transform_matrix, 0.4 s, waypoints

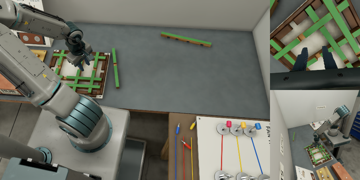R 378 139 936, 0 0 -100, -90 44 0, 31. Base. Camera -123 -218 1762, 45 10 -89, 19 -98 -2
matrix: -0.444 -0.896 0.001 0.378 -0.896 0.444 0.004 0.139 -0.004 0.001 -1.000 0.936; gripper: 0.031
base: 0.000 0.000 0.000

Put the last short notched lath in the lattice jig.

matrix: -0.825 -0.565 0.006 0.417 -0.565 0.825 -0.001 0.066 -0.004 -0.004 -1.000 0.933
